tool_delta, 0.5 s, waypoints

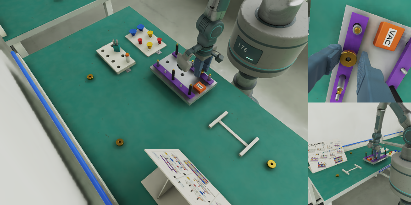R 172 755 642, -4 100 -3, -77 -5 -63, 34. Base. Camera 1652, -3 84 54, 100 3 0

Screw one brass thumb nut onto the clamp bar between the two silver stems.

R483497500499500500499 B500500500
